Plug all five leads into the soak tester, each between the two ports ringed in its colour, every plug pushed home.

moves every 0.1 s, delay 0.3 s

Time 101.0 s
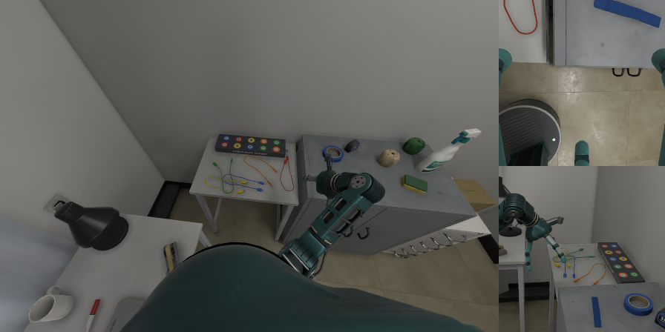C552 R572651338524590535583500444148t500416653i573542653m427542653e529635273

hold
R493501500500498499500t500506500i495497500m505497500
R482504500501495498500t500512500i490494500m510494500
R469507500502493497500t500511500i490494500m510494500
R459508499502490496500t500508500i491495500m509495500
R453509498502488495500t500506500i491495500m509495500
R450509496502487495500t500505500i491495500m509495500
R449509495502487495500t500506500i491495500m509495500
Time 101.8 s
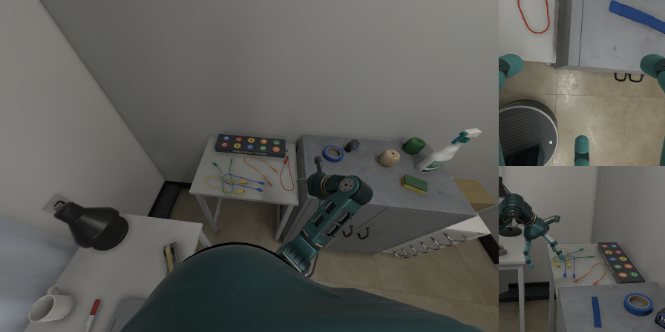C552 R560654339525588540588497453125t500429653i561535653m439535653e521639270

R449508495502487495500t500507500i491495500m509495500
R450507494502487496500t500508500i490494500m510494500
R450507492502486497500t500508500i490494500m510494500
R450507491502485497500t500508500i490494500m510494500
R450506490502485496500t500508500i490494500m510494500
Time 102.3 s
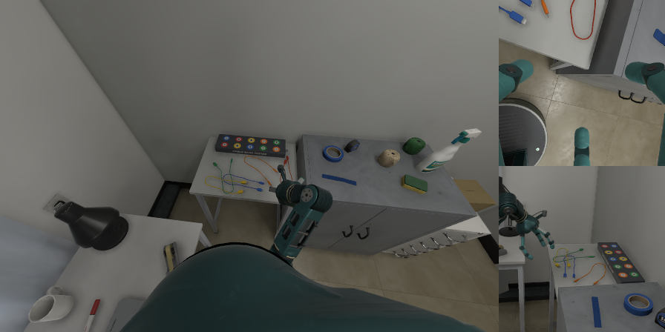C552 R533658337523584549596489475096t500439653i547527653m453527653e505646260

R450505489502485496500t500508500i489494500m511494500
R450504488502485497500t500510500i489494500m511494500
R451504487502485498500t500512500i489493500m511493500
R451503486502484498500t500512500i489494500m511494500
R452503485502484498500t500513499i494497499m506497499
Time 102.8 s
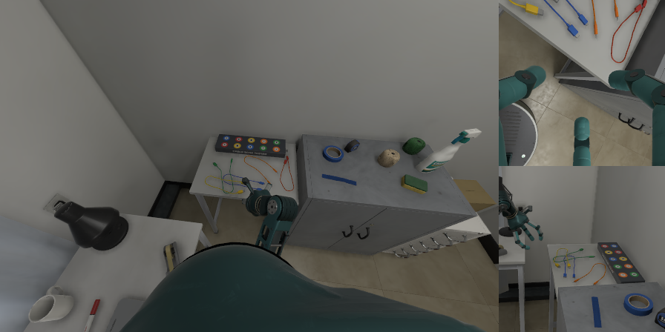C552 R505661331514581557598482501063t500453653i531518653m469518653e495648248

R452502484503484498500t500513499i496497499m504497499
R452502482503484498500t500504499
R452501481503484498500t500506498i488493496m512493496
R453501479503483499500t500502500i499499500m501499500
R454501478503483500500t500503501
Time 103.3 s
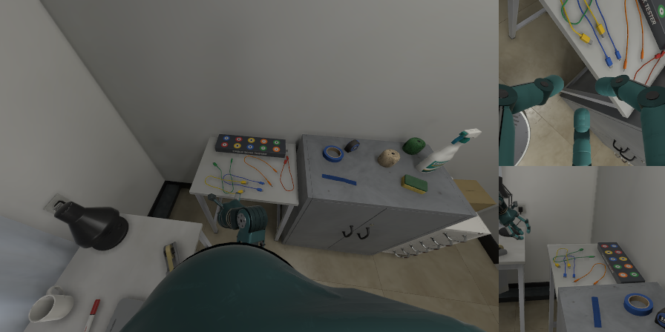C552 R478662323501578563593476528035t500471652i521512652m479512652e493648236

R455501477503483500500t500502501
R456500476504483499500t500501500i499499500m501499500
R456500475504483500500t500510496i487492494m513492494
R457500473504483500500t500502500i501501500m499501500
R458499472504482500500i505503502m495503502
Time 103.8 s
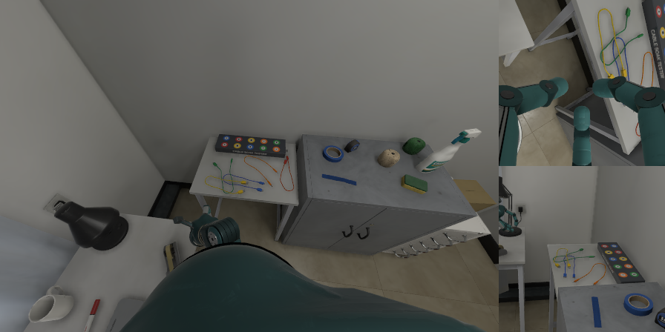C552 R453663312483574565579471553029t500475652i519511652m481511652e499647230

R458498471505482501500
R460498471505483501500
R464499472505485501500
R469498476504487501500
R475497481503489501500
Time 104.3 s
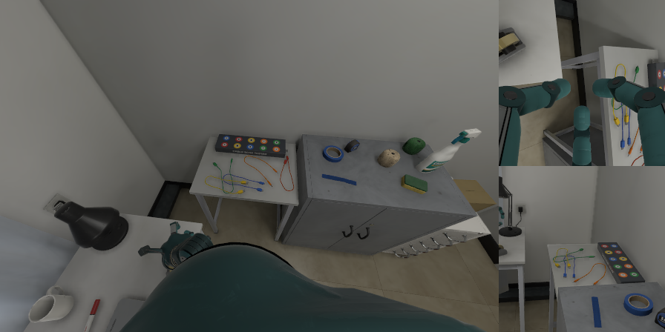C552 R429662297463568563559465573029t500477652i520511652m480511652e504647233

R485498488502493501500
R494499495
R499500499
hold
hold
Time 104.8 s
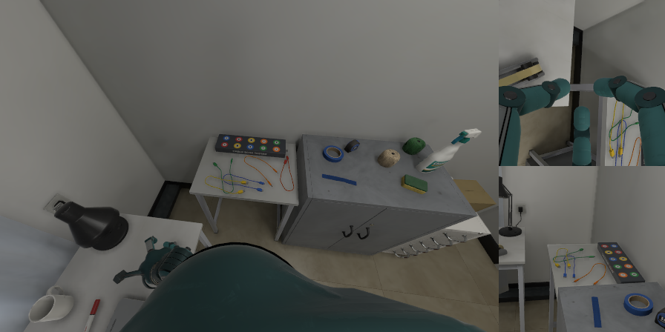C552 R418661288453564560548461579029t500477652i520511653m480511653e504647237

B500500494
B500500479
R501500500 B500500462
B500500453
R501500501 B500500458
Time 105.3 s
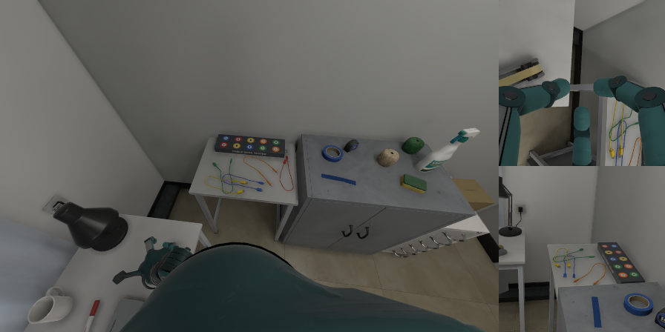C552 R418661288452564560548462579029t500477652i520511653m480511653e504647237

B500500473
B503500489
R499500499 B512500493
B526500487
B540499477
